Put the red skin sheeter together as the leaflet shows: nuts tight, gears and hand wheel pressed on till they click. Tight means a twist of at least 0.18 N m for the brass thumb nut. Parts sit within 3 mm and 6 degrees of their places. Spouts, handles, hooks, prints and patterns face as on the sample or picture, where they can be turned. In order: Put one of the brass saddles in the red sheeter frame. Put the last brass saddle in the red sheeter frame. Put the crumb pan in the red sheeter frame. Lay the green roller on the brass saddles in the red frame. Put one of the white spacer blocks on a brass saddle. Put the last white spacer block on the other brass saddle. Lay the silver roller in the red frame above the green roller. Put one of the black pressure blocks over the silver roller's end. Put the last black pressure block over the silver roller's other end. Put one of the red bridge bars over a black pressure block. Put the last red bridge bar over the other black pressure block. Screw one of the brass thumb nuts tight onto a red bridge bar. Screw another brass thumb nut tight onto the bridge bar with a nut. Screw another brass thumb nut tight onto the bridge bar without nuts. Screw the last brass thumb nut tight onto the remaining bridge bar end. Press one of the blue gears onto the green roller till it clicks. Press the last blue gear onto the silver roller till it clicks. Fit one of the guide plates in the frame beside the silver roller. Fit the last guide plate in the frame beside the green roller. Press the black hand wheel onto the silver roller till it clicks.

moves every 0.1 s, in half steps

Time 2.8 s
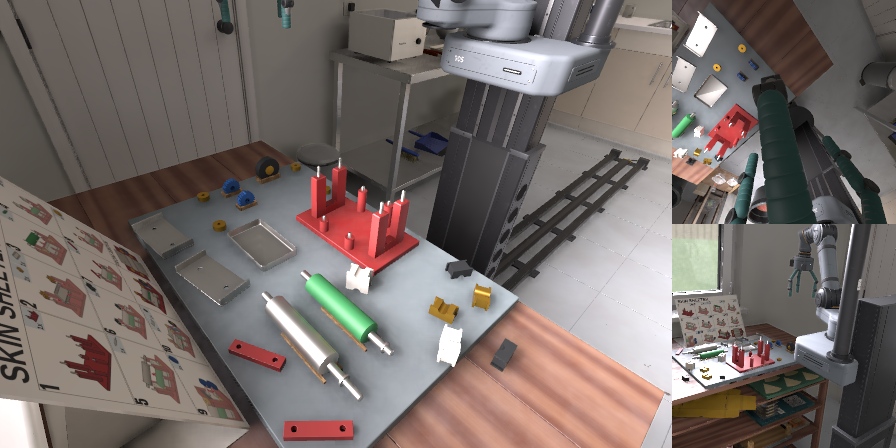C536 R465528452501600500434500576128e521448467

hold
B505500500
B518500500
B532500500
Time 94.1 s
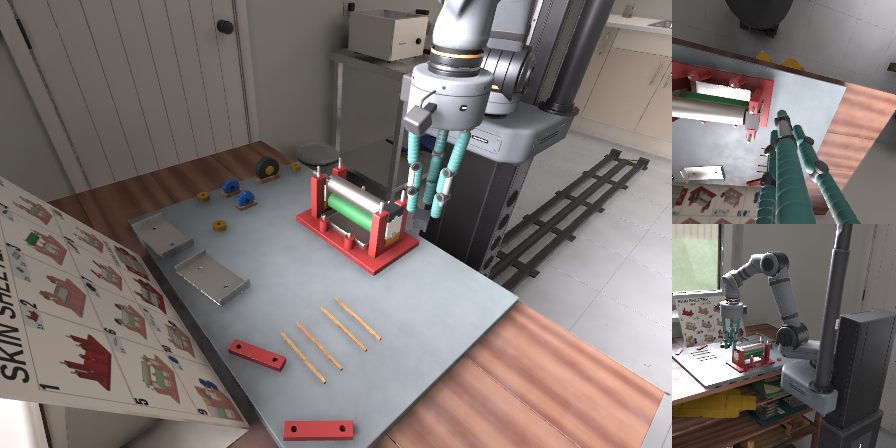C536 R535577375501600500599499510027e565478417

R440460575502522500500
R437478580502522500500
R435490582502522500500
R435498582502524500500
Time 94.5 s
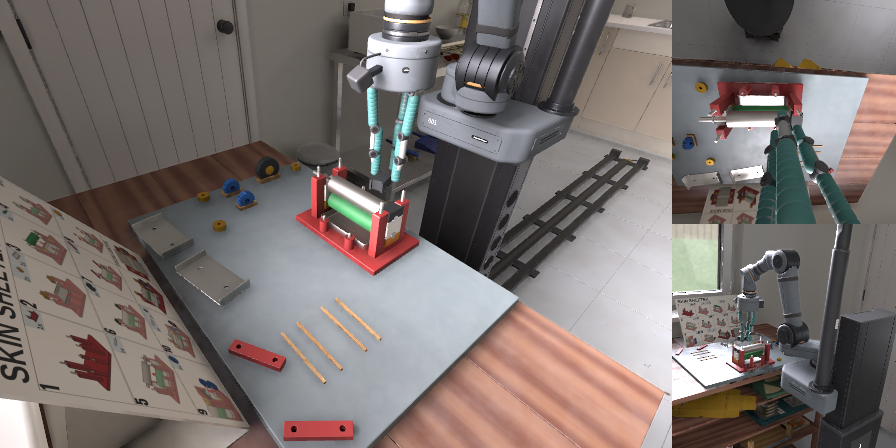C536 R521572392501600500600499493027e561475428

R435500580502524500500
R437500580502522500500
R440502577502522500500
R446504571502520502500
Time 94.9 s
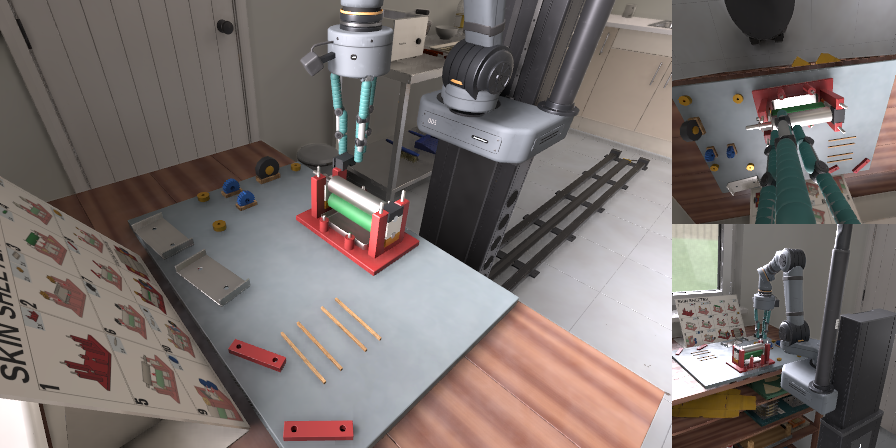C536 R507572409502600501597498476027e555475434

R457516551502514502500
R474528533502508502500
R488530515500504500500
R496522504500502500500
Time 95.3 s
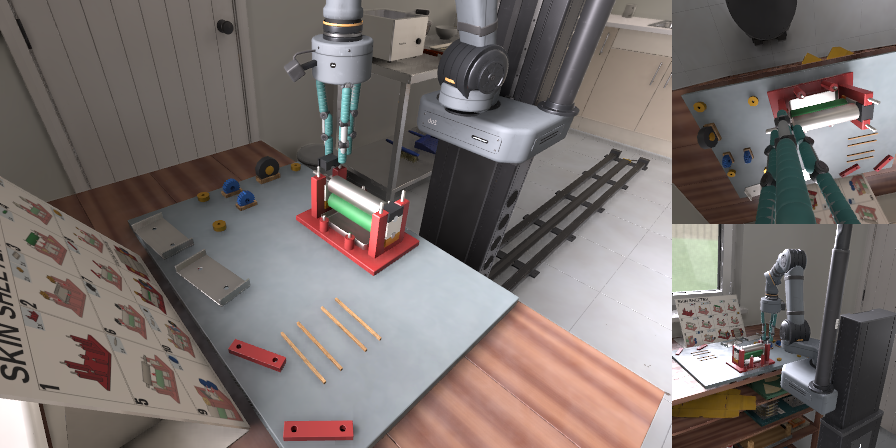C536 R502578416502600501595498470027e549475436

R500512500
hold
hold
hold
R502502498500502500500
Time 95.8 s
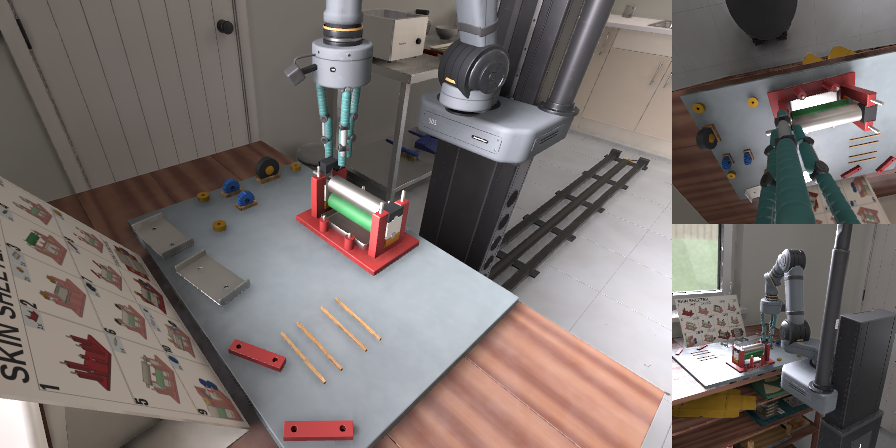C536 R502579416502600501595499470027e549475435

R504502496500504500500
R502504498
R500504500
R500506500
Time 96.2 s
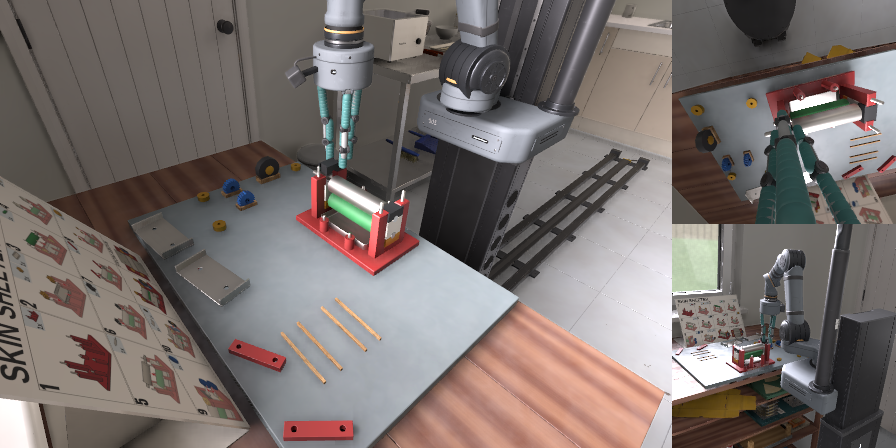C536 R503579415502600501595499468027e549476435

R500506500
R500508500
R500508500
R498506500
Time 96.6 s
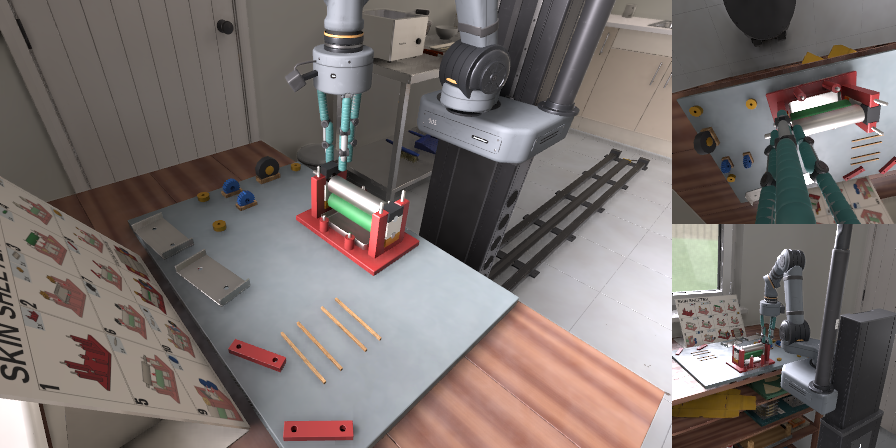C536 R503581415502600501595499468027e548476434

hold
R500500500
hold
hold
R500504500
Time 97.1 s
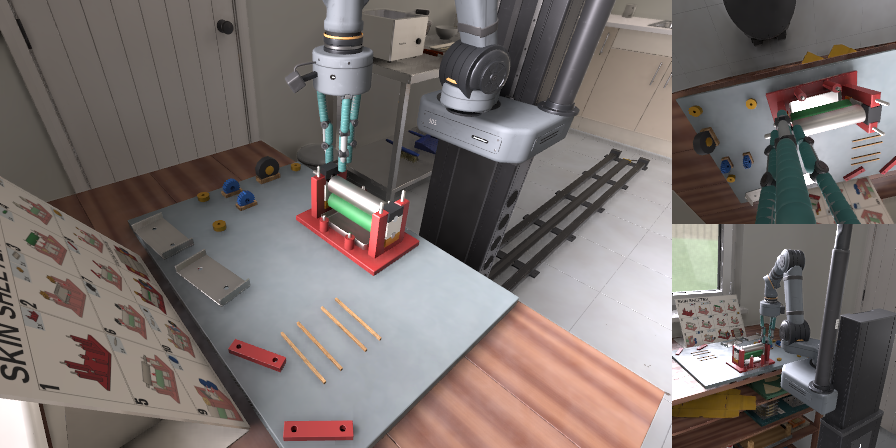C536 R503581415502600501595499468027e548476434

R500508500
R500510500
R500508500
R500504500
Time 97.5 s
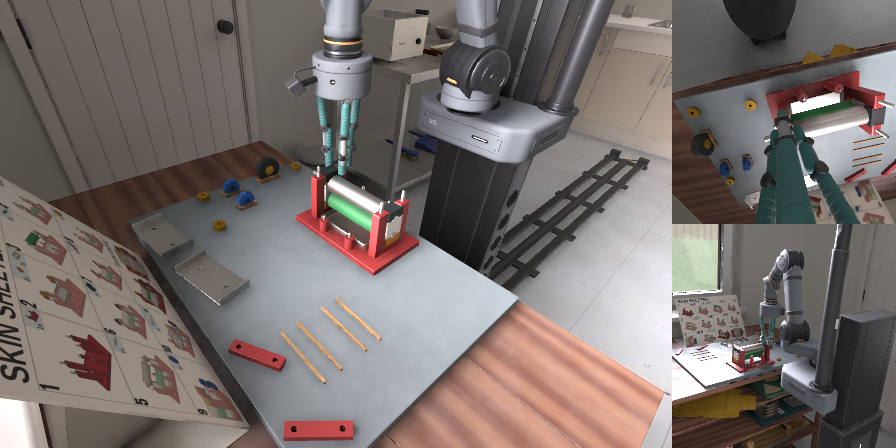C536 R503583415502600501595499468027e547476434

R500502500
hold
hold
R500500500500500500510
R500500500500500500508
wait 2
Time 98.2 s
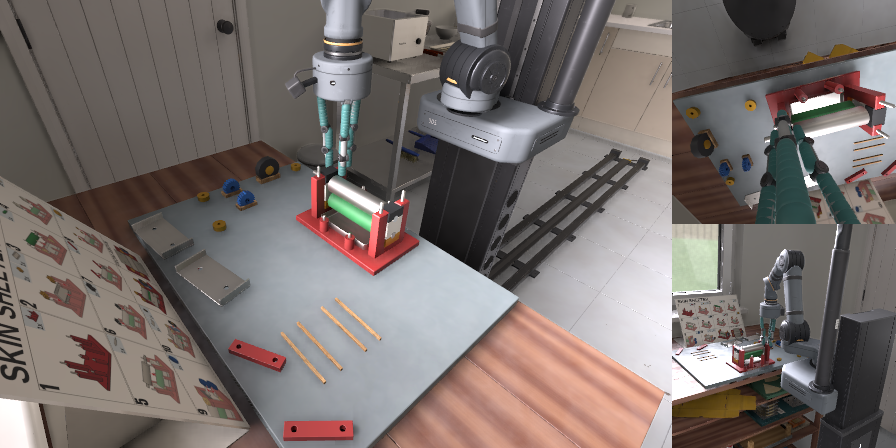C536 R503583415502600501595499468028e547476434

hold
hold
hold
R500500498
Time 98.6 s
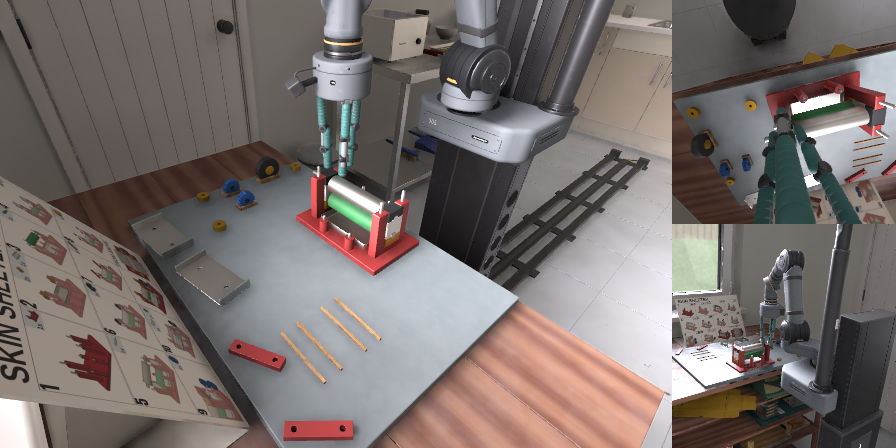C536 R503583415502600501595499468035e547476434

hold
hold
R500492500
R500480498500498500540
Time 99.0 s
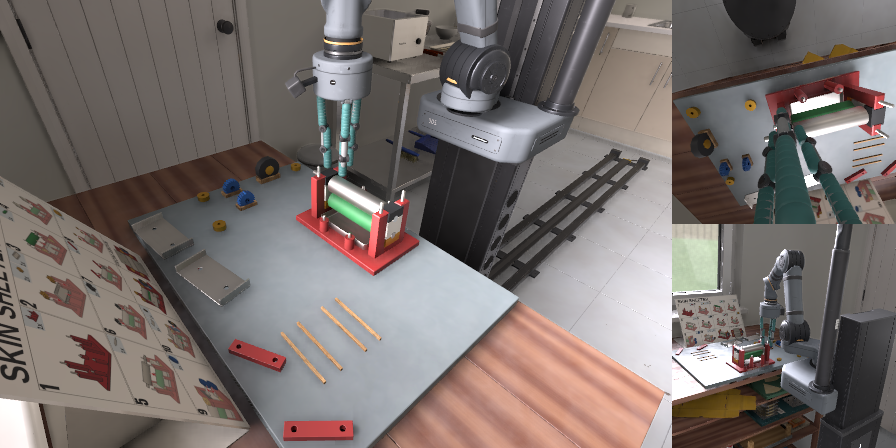C536 R503583415502600501595499468036e547476434

R497464492498492500540
R496454482498480500540
R488464461494458503540
R481482440493434505540
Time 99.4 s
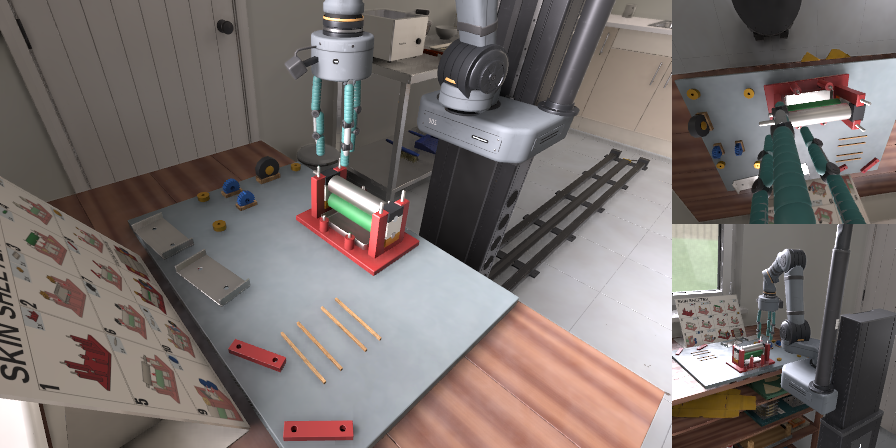C536 R501574411500600499599500485059e549475435

R475496422493416505540
R472502415491408507540
R470506411489404511532
R470510411489402513500
